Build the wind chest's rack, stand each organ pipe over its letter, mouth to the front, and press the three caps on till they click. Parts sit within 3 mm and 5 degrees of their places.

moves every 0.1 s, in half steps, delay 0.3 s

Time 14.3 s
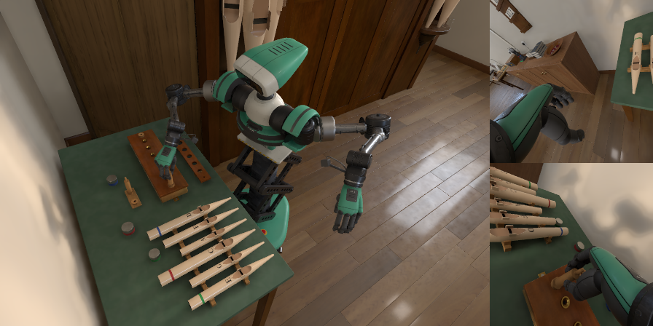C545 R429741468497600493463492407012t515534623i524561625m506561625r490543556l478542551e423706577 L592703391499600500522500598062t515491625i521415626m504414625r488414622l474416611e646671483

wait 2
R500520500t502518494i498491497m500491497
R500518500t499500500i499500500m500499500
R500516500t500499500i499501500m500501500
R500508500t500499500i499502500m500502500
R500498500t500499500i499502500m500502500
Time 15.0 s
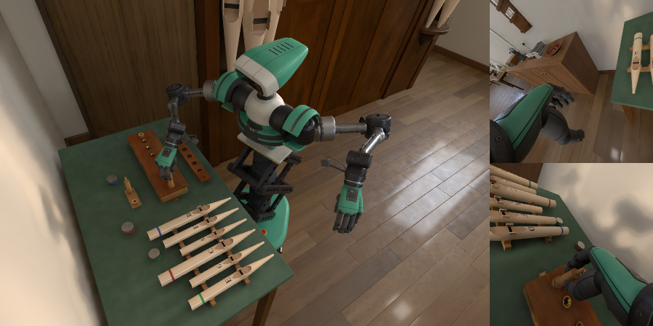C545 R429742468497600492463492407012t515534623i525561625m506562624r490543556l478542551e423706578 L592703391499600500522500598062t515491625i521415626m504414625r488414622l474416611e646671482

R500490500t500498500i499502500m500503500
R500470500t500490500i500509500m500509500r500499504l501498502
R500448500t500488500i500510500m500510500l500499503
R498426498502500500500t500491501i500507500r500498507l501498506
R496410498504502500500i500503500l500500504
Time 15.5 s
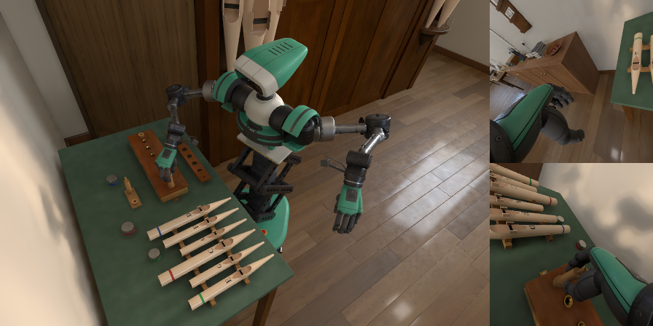C545 R429743468498600494463493407019t515531624i523565625m506565625r490543556l478542551e423707578 L591703390500600500522500598062t515491625i521415626m504414625r488414622l474416611e646671482

R480410504504508498500r499501503l500500502e490468481
R457426512504514498500r500500502l500500502
R418466522502528500500r500500502
R387506526502540500500
R370526516500546500500r500499501l500500501
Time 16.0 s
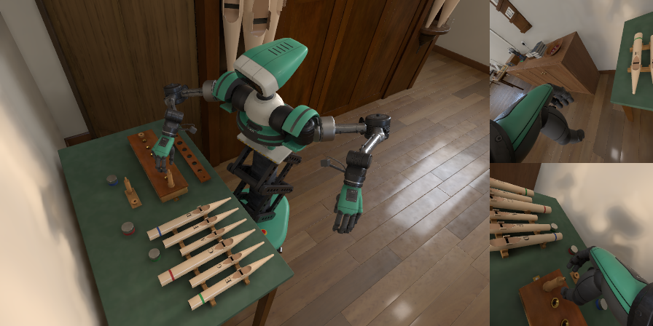C545 R428725468498600495461495408040t515520625i523574625m506575625r490541563l478540557e421701574 L591703390500600500522500598062t515491625i521415626m504414625r488414622l474416611e646671483

R372528498500546500500r500499501
R383528479500542502500
R398528468500536502500l501499501e495508445
R419536468500530502500
R440544474500522502500
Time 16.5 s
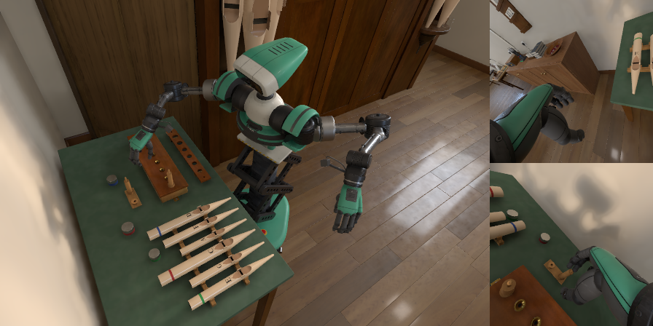C545 R400724472498600497433496426040t515520625i523574625m506575625r490540566l478540559e421700574 L591703391500600500522500598062t515491625i521415626m504414625r488414622l474416611e646671483

R465550483500514504500
R483548490
R494538495500502502500
R498526500
R500514500
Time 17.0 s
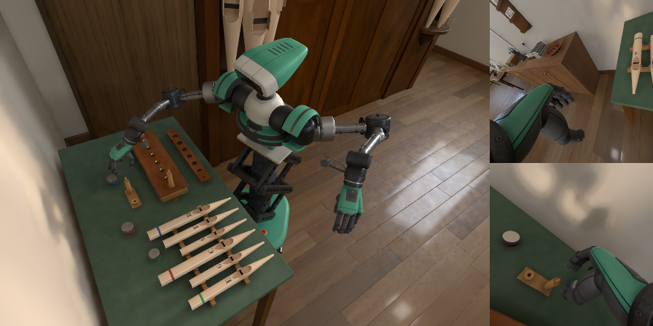C545 R381734466497600498417497444040t515520625i523574625m506575625r490540566l479539559e420703563 L591703390500600500522500598062t515491625i521415626m504414625r488414622l474416611e646671483

hold
hold
hold
R502518500
R502536500
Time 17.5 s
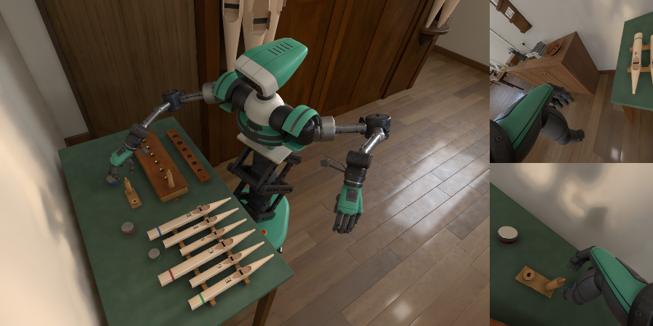C545 R380740465496600498416496445040t515520625i523574625m506575625r490540566l479539559e421705563 L591703390500600500522500598062t515491625i521415626m504414625r488414622l474416611e646671483

R502548502
R500548500498500500500
R502546502
R502538500
R500528500
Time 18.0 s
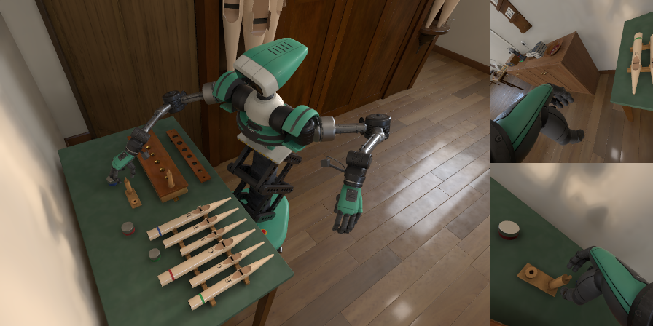C545 R380747465496600498416496445040t515520625i523574625m506575625r490540566l479539559e421707564 L591703390500600500522500598062t515491625i521415626m504414625r488414622l474416611e646671482

R500518500
R502510502
hold
R500500500
hold
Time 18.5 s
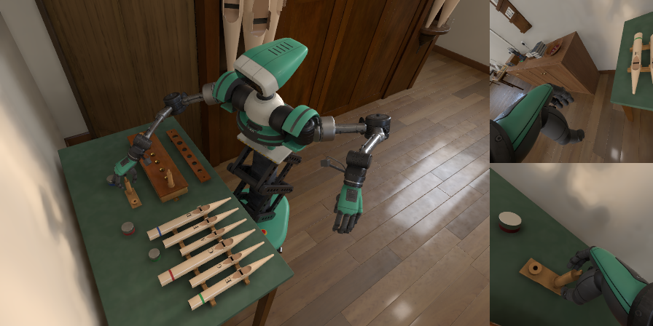C545 R380755465496600498416496445040t515520625i523574625m506575625r490540566l479539559e423711564 L591703390500600500522500598062t515491625i521415626m504414625r488414622l474416611e646671482

Rt500503500i500497500m501498500
Rt500509500i500491500m501492500
Rt500513500i500488500m500489500
Ri500492500m500489500
Rt500505500i500494500m500495500
Rt500500499i500499500m500501500
Rt501512496i499493498m500496498r500500499l500500499
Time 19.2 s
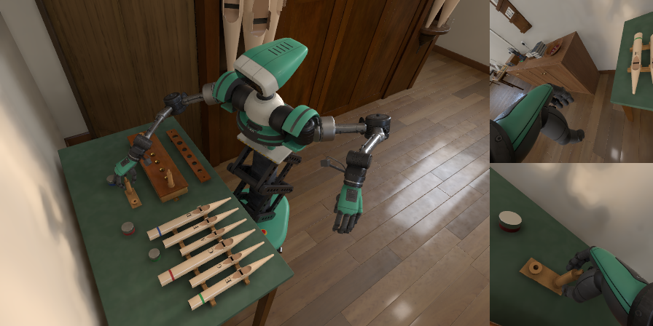C545 R380756465496600498416496445025t515527625i524567626m507568625r490540566l479539559e423711564 L591703390500600500522500598062t515491625i521415626m504414625r488414622l474416611e646671482

Rt503523491i498489496m499491496r500500497l500500497
Rt502518494i499491497m499492497l501500497
Ri499491497r500500497
Rt502515495r500500497l501501497
hold
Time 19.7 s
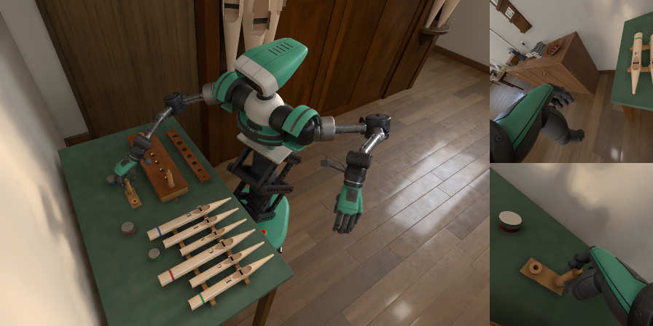C545 R380756465496600498416496445015t515533624i524562625m506563625r490540565l479539558e423711564 L591703390500600500522500598062t515491625i521415626m504414625r488414622l474416611e646671482

Rt502514496m500494498r500500497
R500494500t502517494i498490496m500493497r500500497l500500498
R500474500t503524491i497486495m500490496l500500498e496484502
R500450500t504525490r500501498
R500428504m500489495l500501499
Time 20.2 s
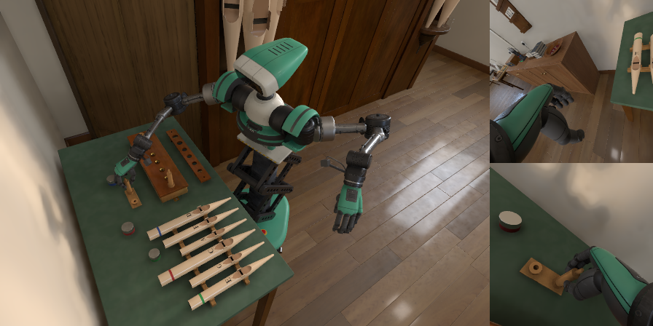C545 R380756465496600498416496445014t514533624i524562625m505562624r491540561l479540554e423711564 L591703390500600500522500598062t515491625i521415626m504414625r488414622l474416611e646671482

R501418508i498485495r499501499l500501499
R507416529500496500500r499501499
R515422556500490500500
R522432588500482500500t503526489i496485494m500488495r500501499l500501499
R528440611500478498500t504529487i496483493m500486494r500501499
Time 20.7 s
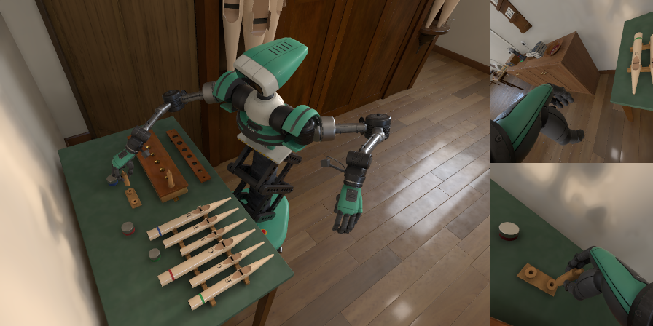C545 R380742466496600497416495445013t515534623i524562625m505562624r490541558l479541552e421706565 L591703390500600500522500598062t515491625i521415626m504414625r488414622l474416611e646671483

R531444623502476498500t505533484i496481492m500485493
R528448627502476498500t505534483i496480492m500484492r500501499
R518460630500474498500r500501499
R503474635500472498500
R487490637500472498500e589416599
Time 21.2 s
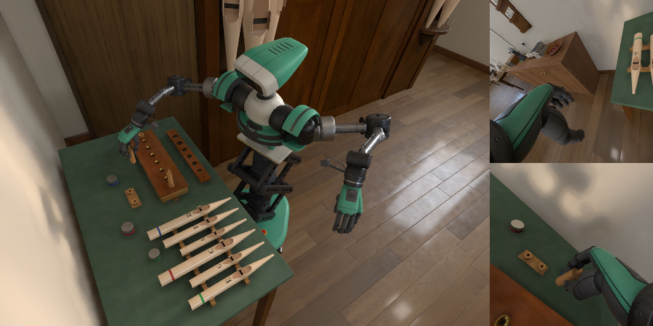C545 R386725489496600496426495433012t515534624i525561625m506562624r490542556l478542551e424695589 L591703391499600500522500598062t515491625i521415626m504414625r488414622l474416611e646671482

R473504634500474498500e583440574
R460518629500476498500e567466552
R453528620500476498500
R452530606500480498500
R457530592500482500500
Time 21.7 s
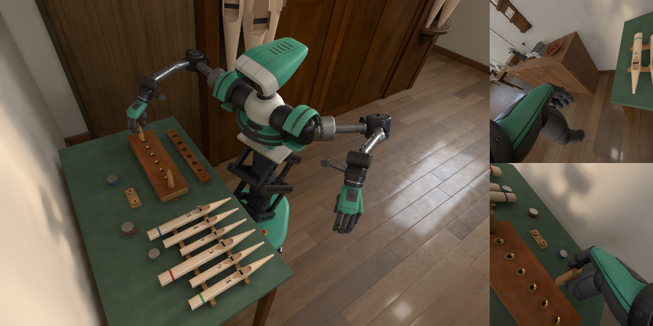C545 R386719523497600496444495417013t515534623i524562625m507562625r490543556l478542551e444675618 L591703391499600500522500598062t515491625i521415626m504414625r488414622l474416611e646671483

R467532571500486500500
R477534554502490500500
R487538533502492500500t505531485i497481492m499485492
R492540517t504523491i497485495m499489495
R497534508
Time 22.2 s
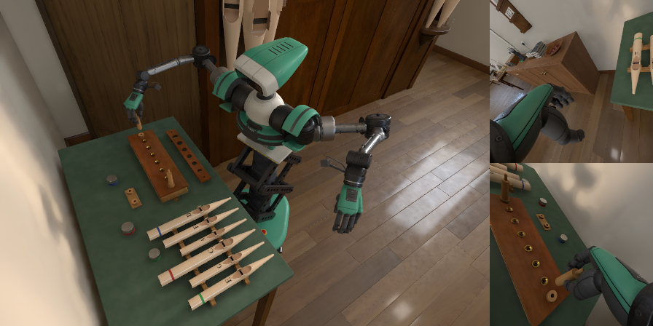C545 R375727549498600495459495409013t515534623i524562625m507562625r490543556l478542551e452674623 L591703391499600500522500598062t515491625i521415626m504414625r488414622l474416611e646671483

R500524502m499488495
R500512500i497484494
hold
hold
hold
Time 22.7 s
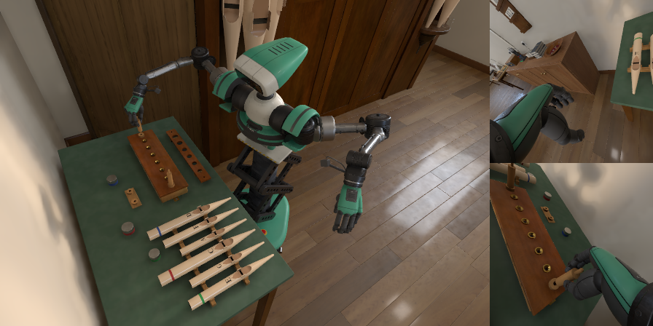C545 R373736554498600496463495407013t515534624i524562626m506562625r490543556l478542551e451675623 L591703390500600500522500598062t515491625i521415626m504414625r488414622l474416611e646671483

R500508502498500500500
R498518504494500499500
R498518502
R500514500
R500516500
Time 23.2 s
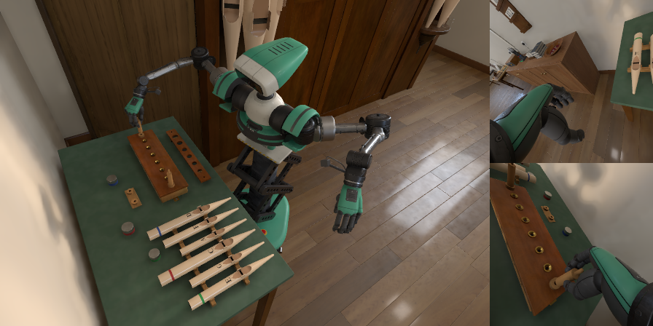C545 R373738554499600495463495407013t515534624i524562625m506562625r490543556l478542551e451675623 L591703390500600500522500598062t515491625i521415626m504414625r488414622l474416611e646671483

R500522500
R500526500t504528488i497483493m499487494
R500526502t504531486i496481492m499486493
R500524502t505534483i496480491m499484492
hold
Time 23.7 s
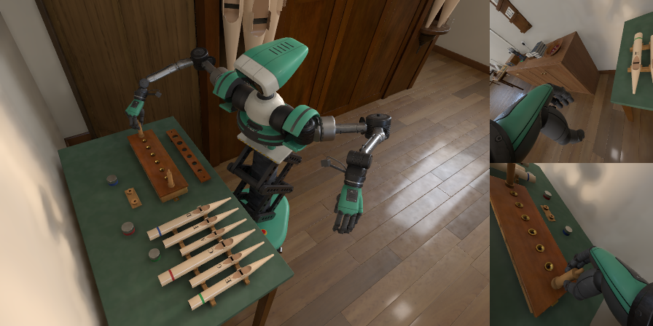C545 R373741554498600493462492408013t515534624i524562625m506562624r490543556l478542551e450676623 L592703390499600500522500598062t515491625i521415626m504414625r488414622l474416611e646671483

R500516502
hold
Rt504529487i497484494m500488494
Rt504526489i498491497m500489495r500500501
Rt502504500i498507503m501502500r500495511l501497503
Rt501480504i500528503m501518503r499501541l503493524
Rt498460502i500535501m499534503r495538564l500510549
Rt499460500i498529498m498536501r496565553l494549552
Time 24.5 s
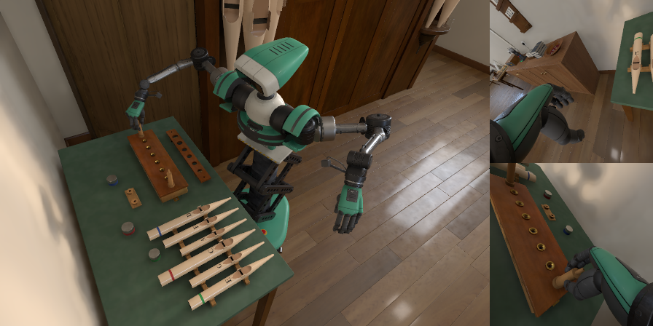C545 R373743554498600493462492408012t515535623i525562625m505562624r490543556l478542551e450677623 L592703390499600500522500598062t515491625i521415626m504414625r488414622l474416611e646671482

Rt501473497i497519496m498526499r498558525l491568528
Rt501486497i497510497m499514498l495548505
Rr501513498l498523493
R498496500t500503500i499498500m500499499r501502498l500497501
R498478500t500508501i500491501m500491500r500494498l500496502
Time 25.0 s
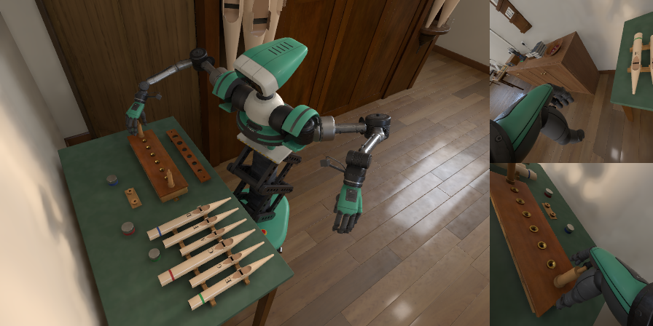C545 R373745554499600493463493408090t515495625i522600626m504600627r486594624l475580610e450677622 L591703390500600500522500598062t515491625i521415626m504414625r488414622l474416611e646671483

R500452500502500500500t500508501i500488501m500489500r500490499l499496502
R500426498t500506500i500495500m500489500r500496500
R502410498502498500500t500505500i500496500m500496500r500496500
R510406499504492500500t500504500i500497500m500497500r500497500
R526416502504486500500t500508501i500495500m500498500
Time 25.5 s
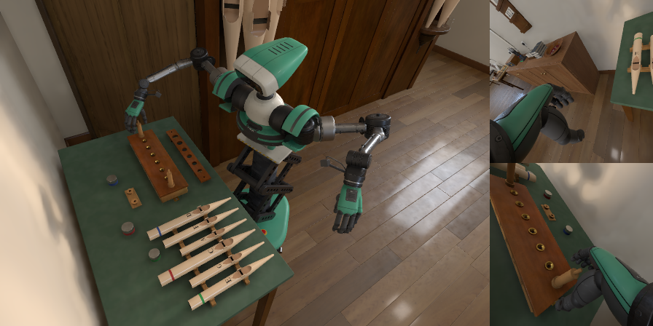C545 R373740554498600494463493407086t515497624i521596626m504598626r487596621l473594608e451676623 L591703390500600500522500598062t515491625i521415626m504414625r488414622l474416611e646671483

R561460510502468500500t500502500i500499500
R597508517500452498500t500507500i500498500
R615536521500442498500t500498500i500501500
R617542517500438498500t500497500
R606540510498438498500
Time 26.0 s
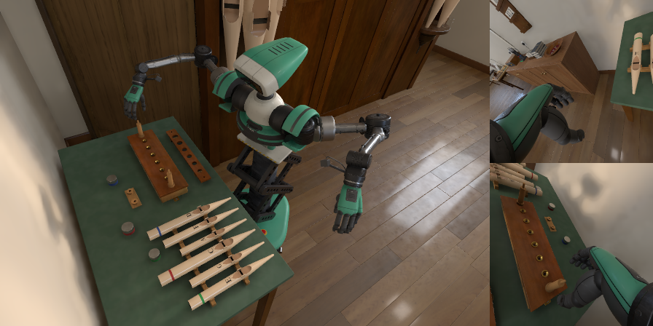C545 R379720555498600496474496404071t515505625i521590626m504592625r487592621l472594608e455674625 L591703390500600500522500598062t515491625i521415626m504414625r488414622l474416611e646671483

R590536502498438498500
R571532493500438498500
R556526483502436498500
R542522476500436498500
R535518473500438500500
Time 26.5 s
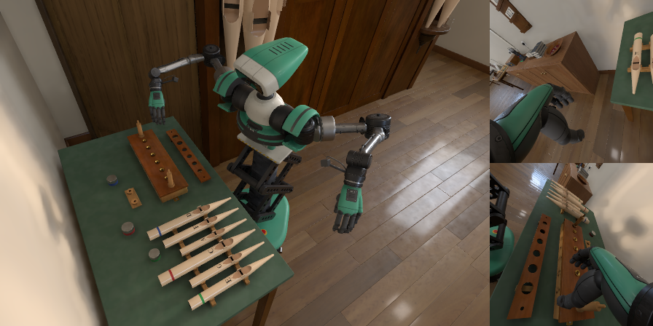C545 R407729558500600496527496404074t515502625i521591626m504591625r487592621l472594608e465674630 L591703391499600500522500598062t515491625i521415626m504414625r488414622l474416611e646671483

R531516471500440500500
R529516471502438500500
R529516471502438500500
R529514471500440502500
R529514471500440502500
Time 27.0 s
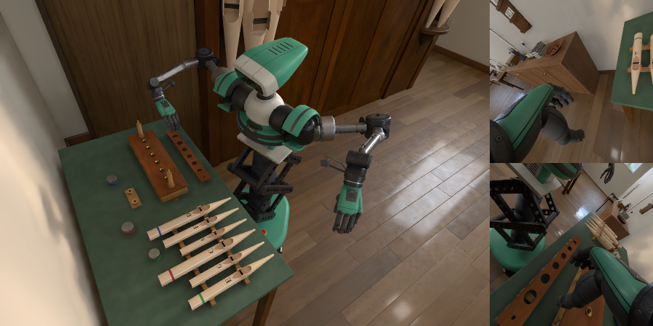C545 R418735552501600497574497433074t515502625i521591626m504591625r487592621l472594608e455677626 L591703390500600500522500598062t515491625i521415626m504414625r488414622l474416611e646671482

R529514471500438500500
R529514471500438500500
R529514471500440502500
R529516471502440502500
R529514473502442500500
